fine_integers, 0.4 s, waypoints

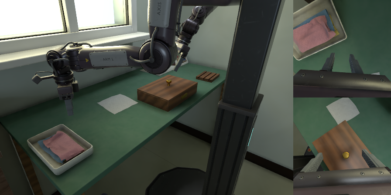R 274 -181 183, 27 38 -88, 82 -57 0, 110. L 439 318 98, 2 -1 -100, 83 -56 2, 40. Base. Camera -196 668 482, 53 -72 -45, -81 -59 0
27431,-18143,18340,-25304,-13155,-6278,11000,43901,31752,9820,27572,14748,226,4012,0,0,0

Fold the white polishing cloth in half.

27436,-18156,18338,-25316,-13165,-6275,11000,45024,22066,9601,30475,7710,-1,4012,-12,0,2
